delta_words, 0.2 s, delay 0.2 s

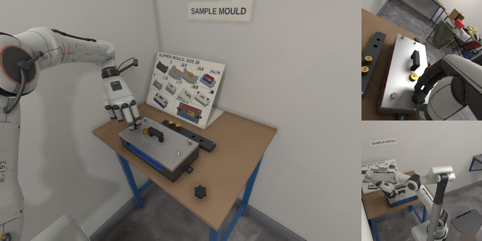R -227 423 578, 2 100 -2, 45 -2 -89, 26, tips 14 41 176, 35 89 178, 8 88 178, -14 61 79, -31 60 72. Base. Camera 525, -4 59 81, 100 6 0

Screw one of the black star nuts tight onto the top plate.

R up 1 cw 1 open 9t503494500i500507500m500507500r500499502l501499502 B500500500
